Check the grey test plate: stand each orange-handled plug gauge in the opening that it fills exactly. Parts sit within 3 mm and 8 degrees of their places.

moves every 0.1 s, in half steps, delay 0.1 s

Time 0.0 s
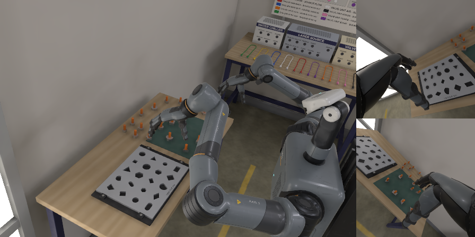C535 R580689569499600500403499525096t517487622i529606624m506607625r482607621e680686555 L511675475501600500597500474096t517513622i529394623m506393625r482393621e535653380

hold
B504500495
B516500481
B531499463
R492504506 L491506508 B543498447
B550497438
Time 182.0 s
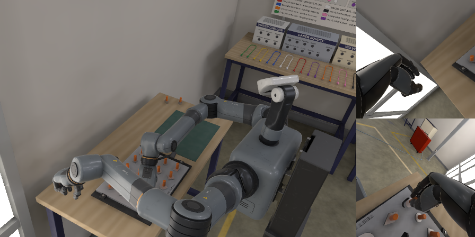C535 R498741454500600500493500400004t517535623i524554625m506556625r487542557e554689548 L433711429500600500584500446022t517473624i525434625m506434624r487460566e524648361

R506508499492492501500
R504508501492492501500
R504510501
R502512501
R500512500
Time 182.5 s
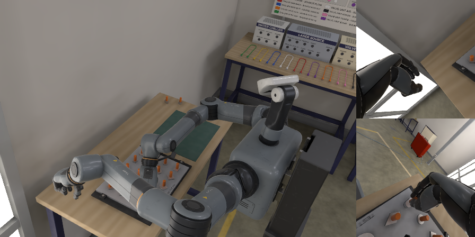C535 R499744454499600494498494400004t517535623i524554625m506556625r487542557e555693548 L433711429500600500584500446022t517473624i525434625m506434624r487460566e524648361

R500510500
R502506501
R502502501
hold
hold
Rt501506498i500497499m500496498
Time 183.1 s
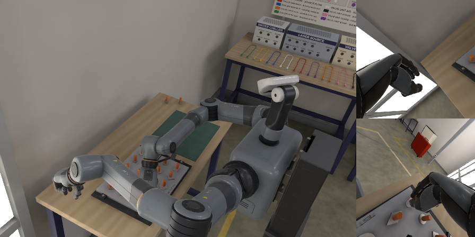C535 R499745454499600494498494400005t517534623i524555625m506557625r487542557e555693548 L433711429500600500584500446022t517473624i525434625m506434624r487460566e524648361

R500500500t500502500i500499500m500499500
R500498500t500499500i500501500m500501500
Rt500499500i500502500m500502500
R500496500t500498500i500502500m500502500
R500492500t500498500i500503500m500502500
R500476500t500494500i501508500m500506500r500499502
R502460510500502500500t500494500i501509500m500507500r500499505e503476513
R508466548500512500500t500497500r500499505e523478542
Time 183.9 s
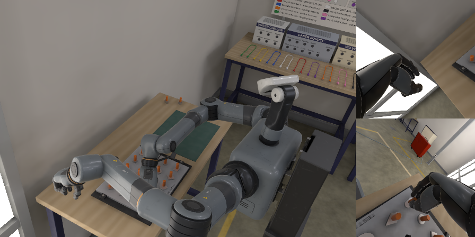C535 R499742454499600494498494400016t517530624i525561625m506562625r487542558e555691550 L433711429500600500584500446022t517473624i525434625m506434624r487460566e524648361

R512480587500522500500t500499500r500499506e548484570
R515492608500528497500r500499505e563492577
R514496612500528497500r500500504e570492572
R516500611501528498500e575490566
R515500608501528498500r500500501e577490557
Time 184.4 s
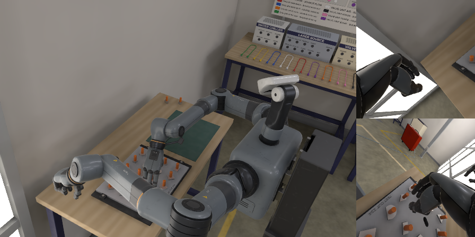C535 R502738479499600495476494403022t517527624i525566625m506566625r487540566e573687569 L434711429500600500584500446022t517473624i525434625m506434624r487460566e524648361

R515500608501528498500e578488550
R514500609501526498500e574484542
R514500609501526498500
R514500609501528498500
R514500609503528497500
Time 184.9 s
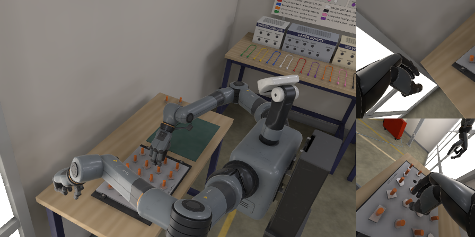C535 R506738512498600496449495414022t517527624i525566625m506566625r487540566e595684581 L433711429500600500584500446022t517473624i525434625m506434624r487460566e524648361

R515500608503528497500
R514498609501528498500
R516500611500528497500e559476510
R516500611501526498500
R514500609501526498500
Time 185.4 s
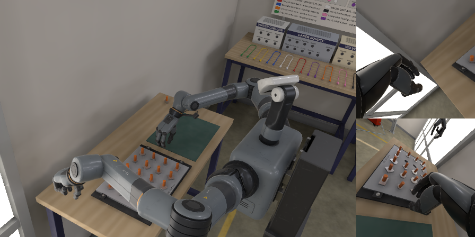C535 R510738543499600497428497431022t517527624i525566625m506566625r487540566e612678584 L434711429500600500584500446022t517473624i525434625m506434624r487460566e524648361

R515500608501528498500
R514500609501528498500
R514498609503528500500
R515500608503528500500e524484499
R515498608500528500500
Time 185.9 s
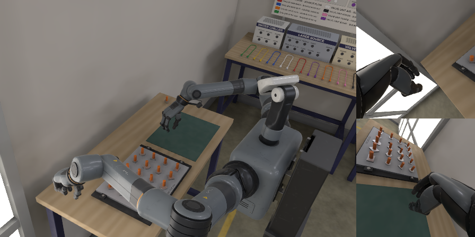C535 R514738573499600498412498452022t517527624i525566625m506566625r487540566e622675584 L433711429500600500584500446022t517473624i525434625m506434624r487460566e524648361

R515500608500528500500
R515500608501528498500
R514498609503528500500
R514500609503528500500
R515500608501528498500
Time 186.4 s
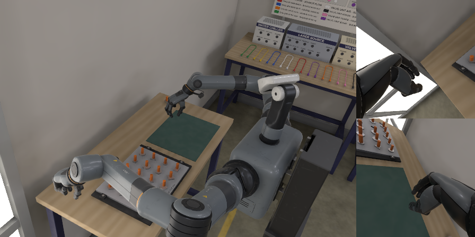C535 R517738600499600498403499475022t517527624i525566625m506566625r487540566e624675584 L433711429500600500584500446022t517473624i525434625m506434624r487460566e524647361

R515498608501528498500e484500500
R515498608503528500500
R514498607503528500500
R515500608503528500500
R514500609502528501500
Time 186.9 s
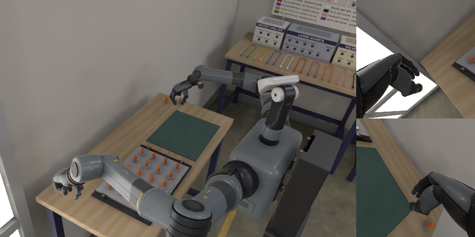C535 R521738630500600499400500501022t517527624i525566625m506566625r487540566e618677584 L433711429500600500584500446022t517473624i525434625m506434624r487460566e524648361

R512502605502528501500
R510508586503522500500
R508512563503518500500
R503512534
R501510511
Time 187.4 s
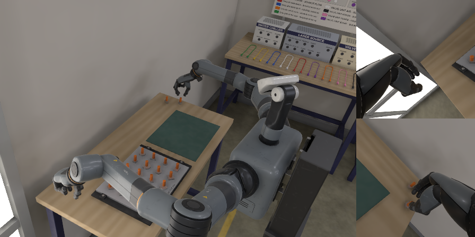C535 R524740653500600499403500522022t517527624i525566625m506566625r487540566e605682583 L433711429500600500584500446022t517473624i525434625m506434624r487460566e524648361

hold
R500502500
hold
hold
R497514500
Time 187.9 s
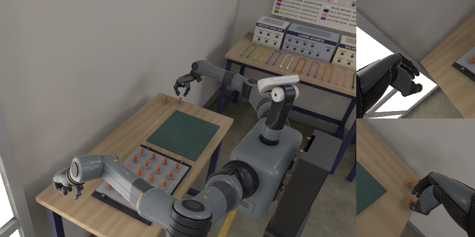C535 R524741654499600500403499522022t517527624i525566625m506566625r487540566e604682583 L433711429500600500584500446022t517473624i525434625m506434624r487460566e524648361

R499526502t500502500i500498500m500498500
R499532502t500504499i500497499m500497499
R498530499t500502500i500497500
R500520500t500504500i499495500m500494500
R500510500e493496499
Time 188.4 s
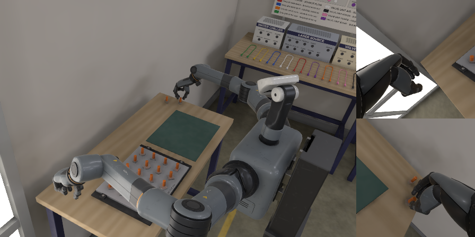C535 R523748654500600500403500522016t517531623i525563625m506562624r487540566e602686582 L433711429500600500584500446022t517473624i525434625m506434624r487460566e524648361

Rt500504500i499494500m500495500e497494500
Rt500504500i499494500m500494500
R500500500498502499500t500504500i499494500m500495500
R500500500t500499500i500499499m500495500
Rt501503499i500497499m500499499
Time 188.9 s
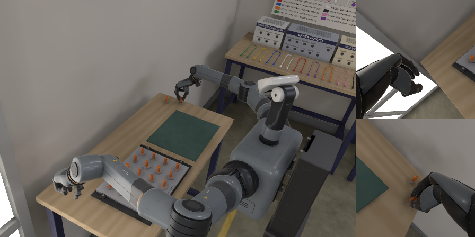C535 R523748654500600500403500523006t516533624i524557625m506555625r487540566e601685582 L433711429500600500584500446022t517473624i525434625m506434624r487460566e524648361

Rt501508498i500495498m500498498r500500498
Rt501510497r500500497
Rt501508498r500500497
R500496500t501508498m500497499r500500497
R500476500i500495498r500500497
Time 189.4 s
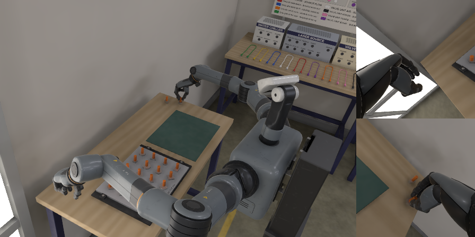C535 R523748654500600500403500523005t517535623i524556625m506555624r487540562e601685582 L433711429500600500584500446022t517473624i525434625m506434624r487460566e524648361

R498452496r500500497
R495428478
R491420454r500500497
R487440425t501508498i500494499
R481470402500502500500t501509497r500501498
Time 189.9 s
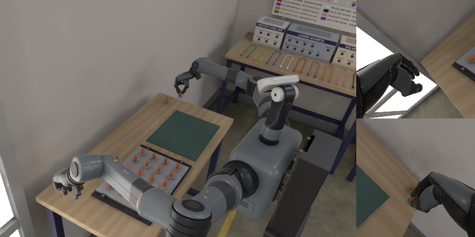C535 R521732644500600500403500523005t517535623i524556625m506555625r487540558e614676584 L434711429500600500584500446022t517473624i525434625m506434624r487460566e524648361

R480492391500502500500t501510497i499493498m500496498e559466497
R479500390r500501499
R477500389r500501499
R477500389500500500500r500501499
R479500390500502500500
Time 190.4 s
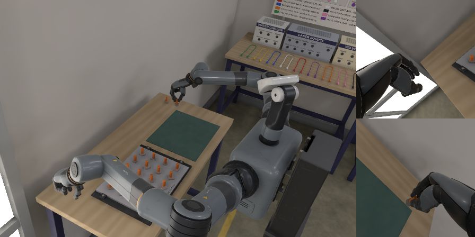C535 R515731611500600501403500524004t516535623i524556625m506555624r487542557e625670583 L433711429500600500584500446022t517473624i525434625m506434624r487460566e524648361

R479502390
R479502390
R477500391499502502500
R477500391e487504503
R479500390e476508504
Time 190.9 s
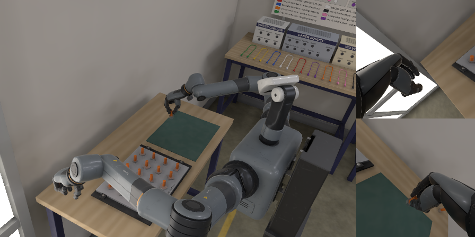C535 R510731581500600501403500526004t516535623i524556625m506555624r486542557e625671583 L433711429500600500584500446022t517473624i525434625m506434624r487460566e524648361

R479500390e466514503
R477500391e461516504
R479500390500502500500
R479500390
R479500390
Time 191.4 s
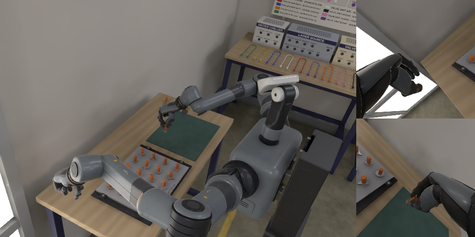C535 R505731553500600500404500527004t516535623i524556625m506555624r486542557e613676584 L433711429500600500584500446022t517473624i525434625m506434624r487460566e524648361

R479500390
R479500390e423524487
R477500389499502502500e414516479
R479500390
R479500390
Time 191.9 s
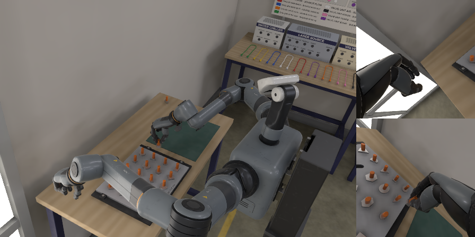C535 R499731523500600500404500528004t516535623i524556625m506555624r486542557e591682580 L433711429500600500584500446022t517473624i525434625m506434624r487460566e524648361

R479500390
R479500390500502500500
R480498388e410506437
R480500388e416502432
R480504391e424508425
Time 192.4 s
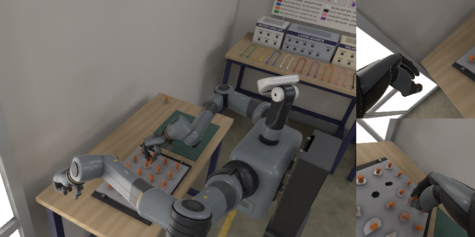C535 R494731493500600500404500529004t516535623i524556625m506555624r486542557e566686564 L433711429500600500584500446022t517473624i525434625m506434624r487460566e524648361

R481512397499500502500e434510423
R485530421499502502500e452514435
R492546450e474520459
R498540477
R499526494
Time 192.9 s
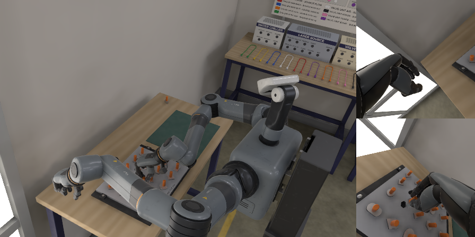C535 R490740474500600500405500530004t516535623i524556625m506555624r486542557e555690550 L433711429500600500584500446022t517473624i525434625m506434624r487460566e524648361

R500514500
R500508503
hold
hold
hold
R503502500499498502500
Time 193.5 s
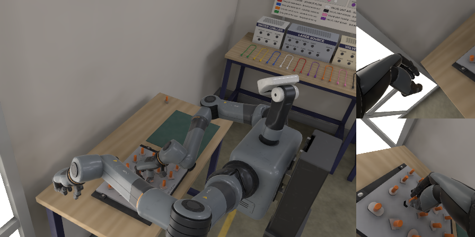C535 R490741474500600500405500530004t516535623i524556625m506555624r486542557e555691550 L433711429500600500584500446022t517473624i525434625m506434624r487460566e524648361

R503506500498494506500
R502510501497492507500
R504512501497492507500
R504512501496494505500
R502510501
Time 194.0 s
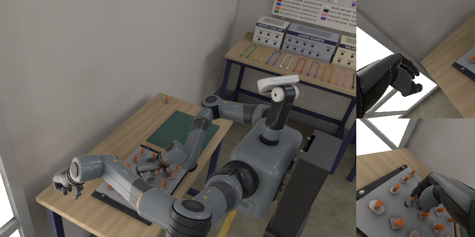C535 R491744474495600497403495524004t516535623i524556625m506555624r486542557e558693553 L433711429500600500584500446022t517473624i525434625m506434624r487460566e524648361

R500510500
R500510500
R500510500
hold
hold
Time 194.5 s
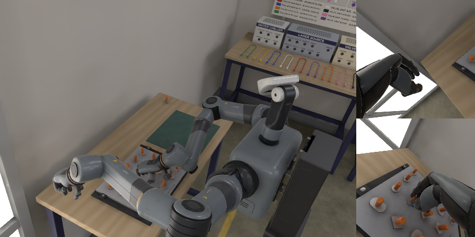C535 R491746474494600496403495524004t516535623i524556625m506554624r486542557e558694553 L434711429500600500584500446022t517473624i525434625m506434624r487460566e524648361

hold
Rt501507498i500495498m500498499
R500502500t500502500i500499500m500499500
R500500500t500499500i500501500m500501500
R500498500t500499500i500502500m500502500
Rt500498500i500502500m500502500
R500494500t500498500i500503500m500503500
R502474501t500493500i501508500m500508500r500499502
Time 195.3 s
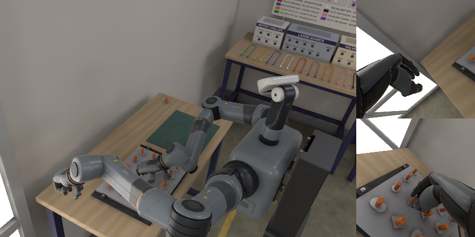C535 R491746474494600496403496524010t516532624i525559625m506557625r486542557e558694553 L433711429500600500584500446022t517473624i525434625m506434624r487460566e524648361

R502456510t501494500i501508499m500509500r500499505
R503460547500504500500t501497500r500498506e519474534
R506476588501508498500r500499506e541476557
R507488609501510498500r500499505e556486564
R509498613500510497500e565490563
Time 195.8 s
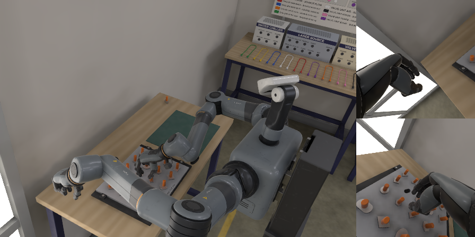C535 R492738487495600497404495528023t517527624i525566624m506566625r487540564e566689563 L433711429500600500584500446022t517473624i525434625m506434624r487460566e524648361

R510500611500508497500r500500502e569488558
R508500610501508498500e568488550
R508500610501510498500e567482544
R509500613501510498500
R509498613501508498500
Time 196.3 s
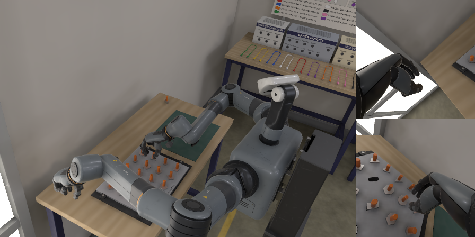C535 R494738521496600498407497537023t517527624i525566624m506566625r487540566e585685577 L433711429500600500584500446022t517473624i525434625m506434624r487460566e524648361

R509498613501508498500
R508500610500510500500
R508500610500510500500e557476518
R507500612501510498500
R507498612501510498500
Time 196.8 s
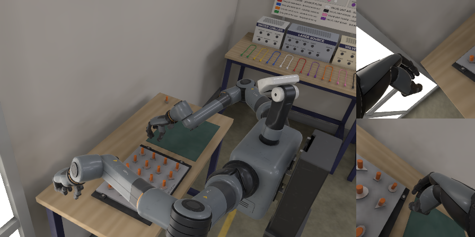C535 R496738548496600498410497544023t517527624i525566624m506566625r487540566e602680583 L434711429500600500584500446022t517473624i525434625m506434624r487460566e524648361

R510500611501510498500
R510498611500508500500
R508498610500508500500
R508500610501510498500e517486504
R507500612501510498500e512484502
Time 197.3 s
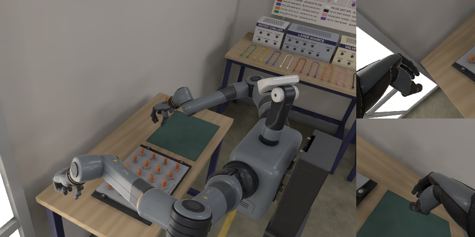C535 R498738579497600499414498551023t517527624i525566624m506566625r487540566e610677584 L434711429500600500584500446022t517473624i525434625m506434624r487460566e524648361

R507498612501510498500
R510500611501510498500
R508498610500510500500
R510500608500510500500
R510498608501508498500
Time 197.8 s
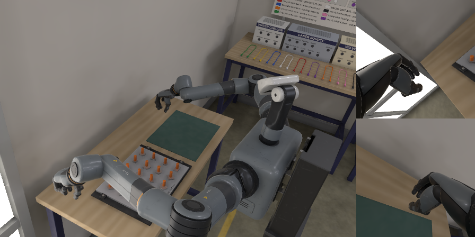C535 R499738610499600499419500559023t517527624i525567624m506566625r487540566e610676584 L434711429500600500584500446022t517473624i525434625m506434624r487460566e524648361

R508498610501508498500
R508498610502510501500e467502496
R508500610503510500500
R507502606503510500500
R506508588501508498500
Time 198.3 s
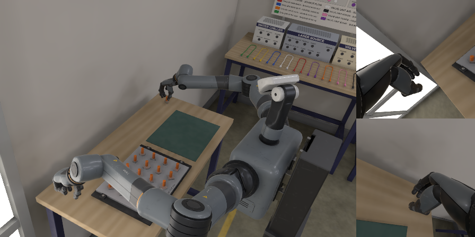C535 R502738640500600499424500566023t517527624i525567624m506566625r487540566e598679582 L434711429500600500584500446022t517473624i525434625m506434624r487460566e524648361

R505512566501506498500
R502512535
R501510511
hold
R500502500
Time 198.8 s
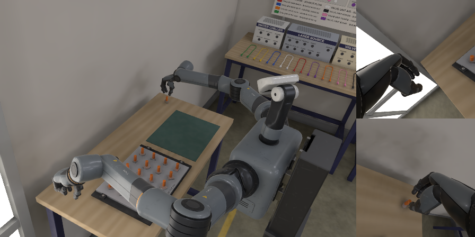C535 R502740653500600500427500568023t517527624i525567624m506566625r487540566e590682579 L433711429500600500584500446022t517473624i525434625m506434624r487460566e524648361

hold
R498502499
hold
hold
R500512500
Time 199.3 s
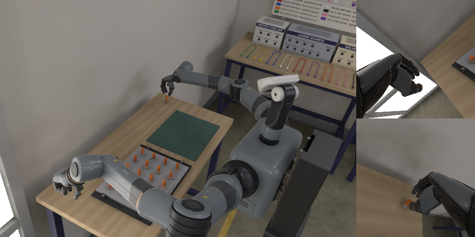C535 R502741653500600500427500568023t517527624i525567624m506566625r487540566e590682579 L433711429500600500584500446022t517473624i525434625m506434624r487460566e524648361

R498526499t500502500i500498500m500498500
R498532499t500504499i500499500
R500530500t500508498i500497499m500497499r500500498
R500520500t500504500i500496500m500496500r500500501
R500510500m500495500r500500501
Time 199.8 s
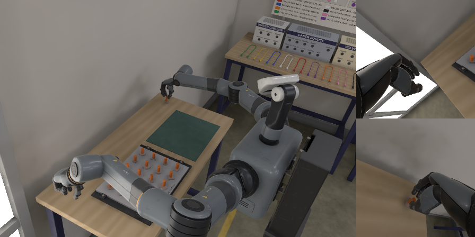C535 R502748652500600500427500568015t517533623i525564624m506564624r487540566e588685578 L433711429500600500584500446022t517473624i525434625m506434624r487460566e524648361

Rt500501501i500497501
Rt500503500i500496500m500495500
Rt500504500i500495500m500495500
Rt500504500i499494500m500495500
Rt500499500i500495500m500501500
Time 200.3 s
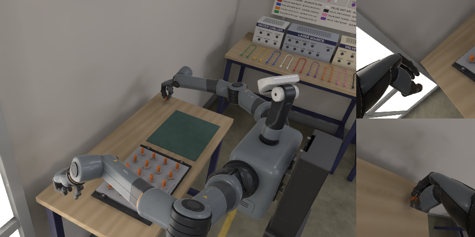C535 R502748652500600500427500568006t517535624i524558625m506557625r487540567e588686578 L433711429500600500584500446022t517473624i525434625m506434624r487460566e524648361

Rt500502499i500499499m500498499
Rt500506498i500498499m500496498r500500499
Rt501510497i500498499m500495498r500500497
R501496498i500497499
R501478498t501508498r500500497
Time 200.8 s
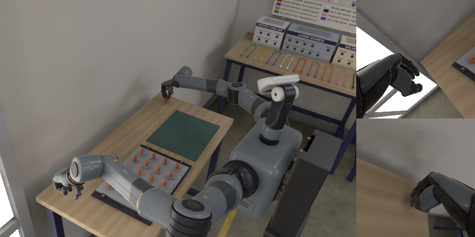C535 R502748652500600500427500568005t517536623i524556625m506557625r487540564e588686578 L433711429500600500584500446022t517473624i525434625m506434624r487460566e524648361

R500456497r500500497
R497432482r500500497
R494422459500502500500e547450518
R490440430m500495498r500500497
R486468409500502500500t500509498i500496499
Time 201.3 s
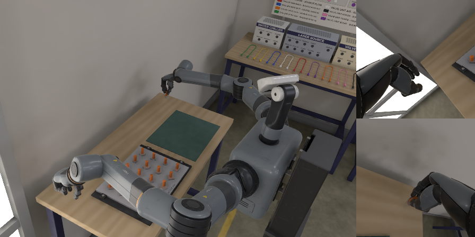C535 R501733643500600501428500569005t517536623i524556625m506557625r487540560e598676582 L434711429500600500584500446022t517473624i525434625m506434624r487460566e524648361

R482488398t501510497i500495498m500494497r500501497
R482498395
R482502395
R482500395499502502500r500501499
R482500395e503494500
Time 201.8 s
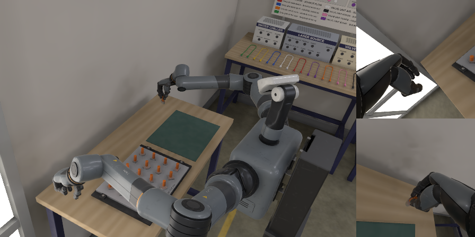C535 R496731615499600501428499570004t517536623i524556624m506557625r487541557e605674583 L433711429500600500584500446022t517473624i525434625m506434624r487460566e524648361

R483500394e496494499
R482500395e484498497
R481500394498502499500
R482502395
R482500395
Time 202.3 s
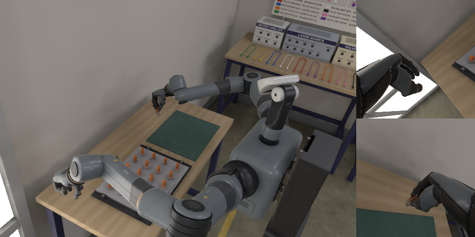C535 R493731589500600500429500571004t517536623i524556624m506557625r487542557e601674583 L433711429500600500584500446022t517473624i525434625m506434624r487460566e524648361

R482498395500500500500
R483500394500502500500e456504490
R483500394e450502485
R482500395e445504481
R482500395
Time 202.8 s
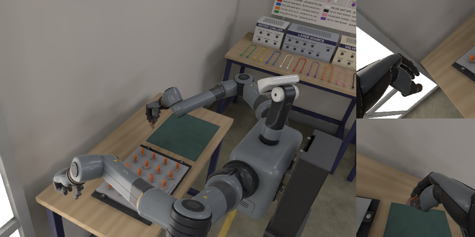C535 R488731559500600500430499572004t517536623i524556624m506557625r487542557e588676579 L434711429500600500584500446022t517473624i525434625m506434624r487460566e524648361

R483500394500502500500
R483500394
R483500394e436508461
R482500395e437500457
R484500396
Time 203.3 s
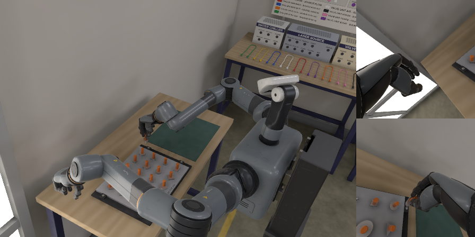C535 R484731530500600501431499572004t517536623i524556624m506557625r487542557e571678569 L433711429500600500584500446022t517473624i525434625m506434624r487460566e524648361

R485498395500502500500
R483498394t500510497r500501499
R483500394e440504431
R485500395e444502426
R484504396499502502500e451506424
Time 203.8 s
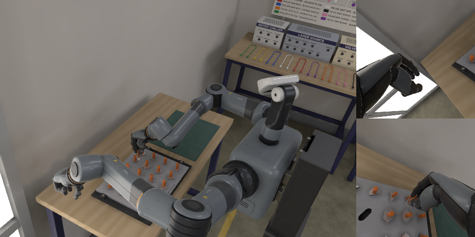C535 R479731499500600501432499573004t517536623i524556624m506557625r486543556e555680551 L433711429500600500584500446022t517473624i525434625m506434624r487460566e524648361

R485514401e456510421
R489532424e469510436
R492544452e484518459
R496540479e494520479
R501526496
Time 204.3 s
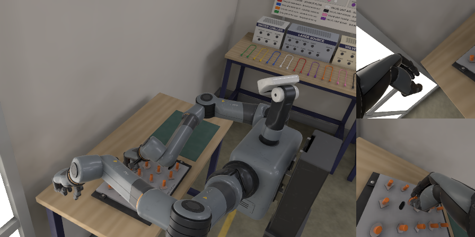C535 R476740481500600500432500574004t517536623i524556624m506557625r486543556e547684537 L433711429500600500584500446022t517473624i525434625m506434624r487460566e524648361

R500514503
R500506500
hold
hold
hold
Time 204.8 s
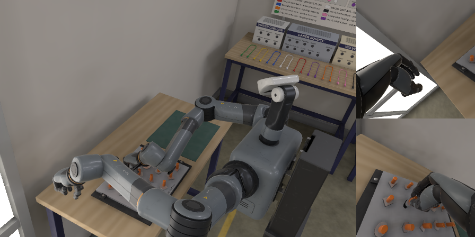C535 R476742481499600500432500574004t517536623i524556624m506557625r486543556e548685537 L433711429500600500584500446022t517473624i525434625m506434624r487460566e524648361

hold
R500502500501498498500
R503506497503492497500
R502508494504488498500
R501508496504488498500
R500508497
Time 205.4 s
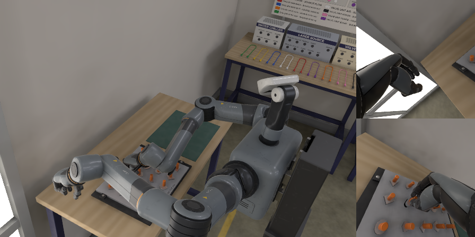C535 R476743480501600503428499569004t517536623i524556624m506557625r486543556e548685536 L433711429500600500584500446022t517473624i525434625m506434624r487460566e524648361

R501510498
R501512498
R500510500
R500508500
hold
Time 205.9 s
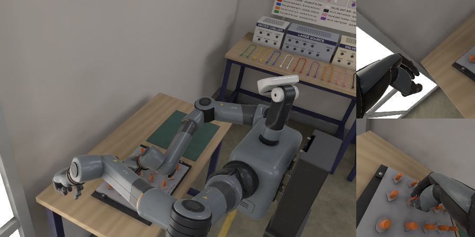C535 R476746480501600503427499568004t517536623i524556624m506557625r486543556e548686536 L433711429500600500584500446022t517473624i525434625m506434624r487460566e524648361

R502500501
hold
Rt500509497i500497499m500495498
Rt500504499i500499500m500498499
R500498500t500499500i500501500m500501500
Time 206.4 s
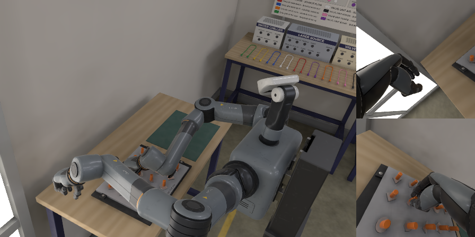C535 R477746480501600503427499568004t517536623i524556624m506557625r486543556e548686536 L433711429500600500584500446022t517473624i525434625m506434624r487460566e524648361

R500496500
Rt500498500i500501500m500501500
R500496500t500498500i500502500m500502500
R500496500t500496500i500504500m500504500
R500484500t500494500i501507500m500508500r500498504
